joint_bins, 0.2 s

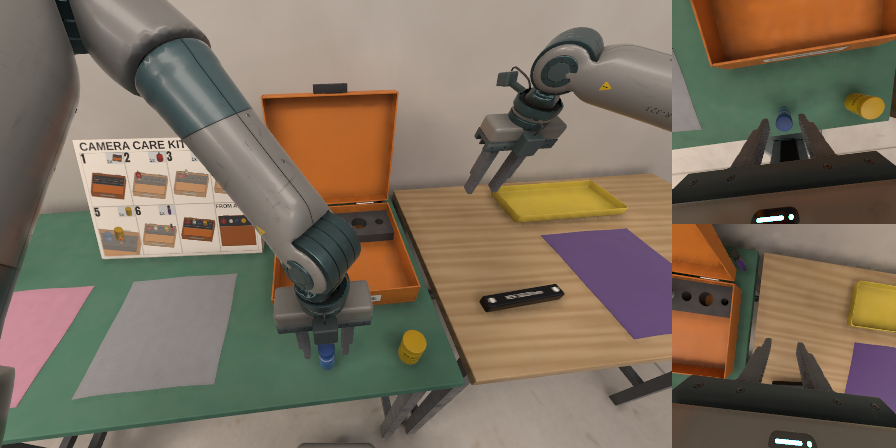R joints 103 54 -90 105 -88 90 -135, 628 -328 209, 20 2 -98, 10 -99 0, 47. L joints 123 4 -122 139 -87 47 -49, 328 16 78, 0 0 -100, 10 -99 0, 55. Torso joints 632. Base. Head 0 44. Camera 138 -2 561, 72 0 -69, 0 -100 0

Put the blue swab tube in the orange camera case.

128 128 128 128 128 128 128 93 121 124 122 128 115 126 137 109 128 128 128 128 128 128
